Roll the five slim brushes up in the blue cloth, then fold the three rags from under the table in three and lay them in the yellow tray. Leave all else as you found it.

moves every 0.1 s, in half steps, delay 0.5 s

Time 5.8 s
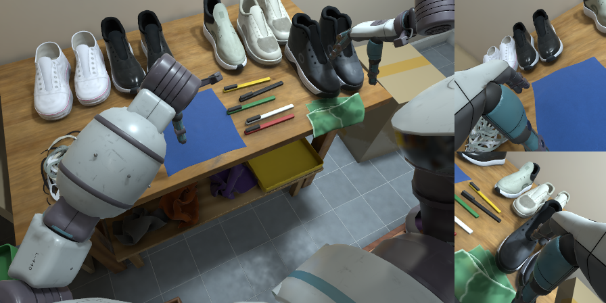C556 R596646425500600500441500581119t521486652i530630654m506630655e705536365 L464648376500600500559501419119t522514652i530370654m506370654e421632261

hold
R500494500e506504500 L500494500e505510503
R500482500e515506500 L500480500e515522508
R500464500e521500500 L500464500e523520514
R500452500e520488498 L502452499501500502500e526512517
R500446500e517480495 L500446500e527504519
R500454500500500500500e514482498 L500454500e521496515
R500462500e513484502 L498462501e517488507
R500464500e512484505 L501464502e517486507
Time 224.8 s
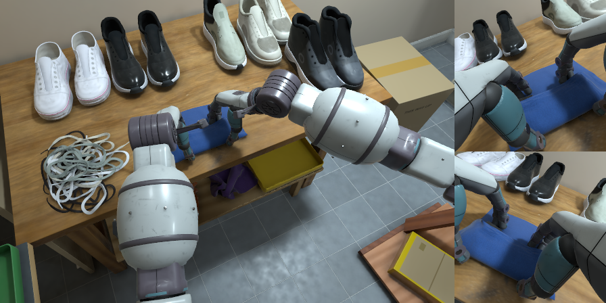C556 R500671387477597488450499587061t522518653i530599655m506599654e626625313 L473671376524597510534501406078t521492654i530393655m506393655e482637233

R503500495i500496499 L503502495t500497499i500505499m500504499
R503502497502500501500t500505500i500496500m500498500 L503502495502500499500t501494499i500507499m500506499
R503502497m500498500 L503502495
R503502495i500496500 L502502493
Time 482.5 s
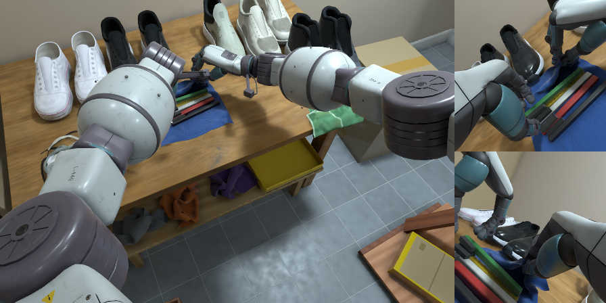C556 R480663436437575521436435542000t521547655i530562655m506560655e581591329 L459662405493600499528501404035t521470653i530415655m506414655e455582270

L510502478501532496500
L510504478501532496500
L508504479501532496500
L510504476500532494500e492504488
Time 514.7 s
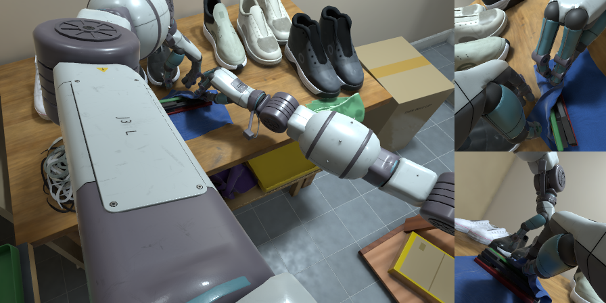C556 R485660414436564542453424545000t521547655i530562655m506559654e625646313 L466663426469593480422463449044t521474653i530410654m506410654e458563322

L502518499500508500500
L502518499500510500500
L499518498500510500500
L495518497501508502500
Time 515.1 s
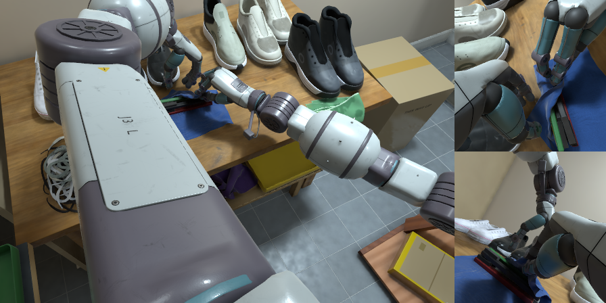C556 R485660414436564542453424545000t521547655i530562655m506559654e625646313 L466663426469593480422463450044t521474653i530410654m506410654e459564323

L492516494501506502500
L488508493500504500500
L483502493e496496499
L481500493e493492498
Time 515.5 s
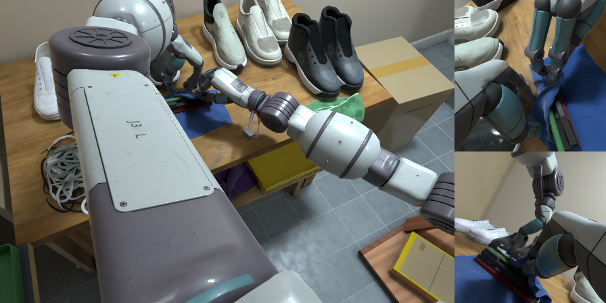C556 R485660414436564542453424545000t521547655i530562655m506559654e625646313 L467667425468593483418463456044t521474653i530410654m506410654e462568323

L481498493e488494495
L483500491e486498494
L483498491e484498494
L486496494e488498495
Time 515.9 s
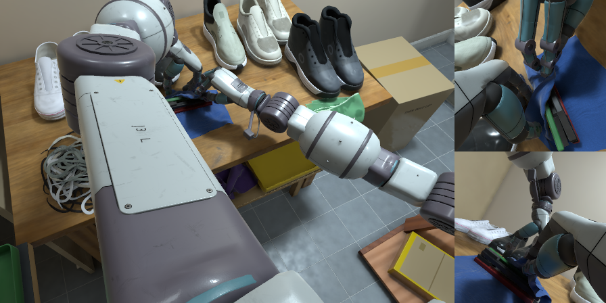C556 R485660414436564542453424545000t521547655i530562655m506559654e625645313 L465670424467593484417463459044t521474653i530410654m506410654e462569323

L491500497e493500498
L496500499
hold
hold
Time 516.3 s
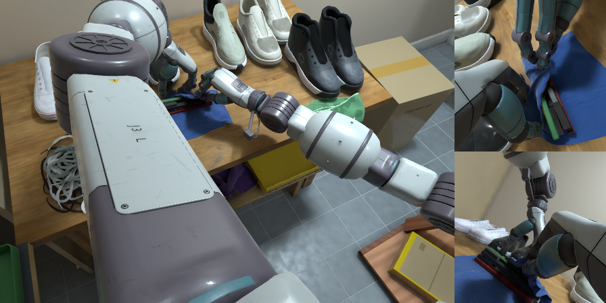C556 R485660414436564542453424545000t521547655i530562655m506559654e625645313 L461670423466593484417463459044t521474653i530410654m506410654e460568322

hold
hold
Lt500499500i500501500m500502500
L502500501499500498500t500495500i500504500m500505500
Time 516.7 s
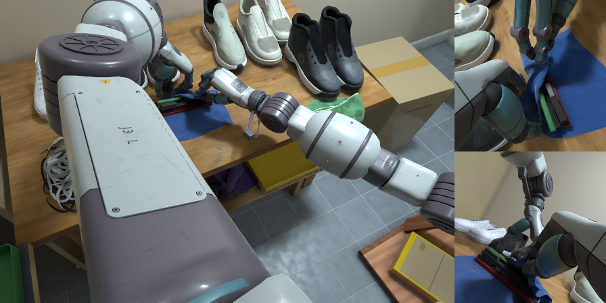C556 R485660414436564542453424545000t521547655i530562655m506559654e625645313 L459670422467593484417463459044t521474653i530410654m506410654e458567321

L505500503501498498500
L505500503501498498500i500504500m500505500
L503500503501498498500t500497500i500504500m500505500
L505500503501498498500i500504500m500505500
L504500501501498498500t500497500i500504500m500505500
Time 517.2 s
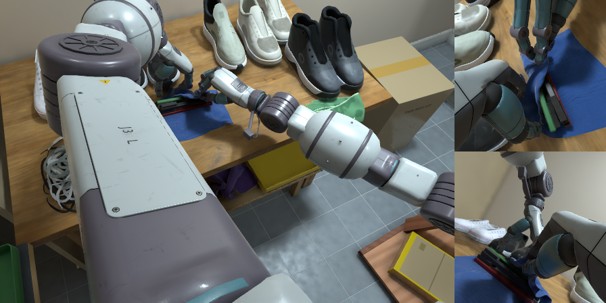C556 R485660414436564542453424545000t521547655i530562655m506559654e625645313 L459670422467593484417463459043t521474653i530410654m506411654e458567321

L502498501501498498500t500497500i500504500m500505500
L503500503501498498500t500497500i500504500m500505500
L505502503501498498500t500497500i500504500m500505500
L505500503501500498500t500497500i500504500m500505500
